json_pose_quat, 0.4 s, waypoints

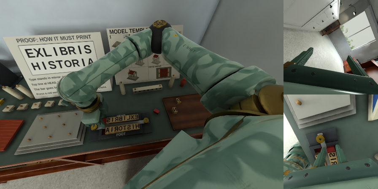R 429 -19 836, -1 -1 -100, 86 -50 -1, 32. L -117 441 521, -93 37 -8, 21 67 71, 110. Base. Head -38 51. Camera 186 -47 1232, 49 -39 -78, -62 -79 0
{"right": {"position": [0.429, -0.019, 0.836], "rotation": [0.000, -0.867, -0.498, 0.006], "gripper": 0.032}, "left": {"position": [-0.117, 0.441, 0.521], "rotation": [0.564, 0.152, -0.719, -0.377], "gripper": 0.110}, "base": [0.000, 0.000, 0.000], "head": [-0.663, 0.893]}

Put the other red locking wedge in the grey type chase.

{"right": {"position": [0.428, -0.019, 0.865]}, "left": {"rotation": [0.563, 0.152, -0.720, -0.377]}}
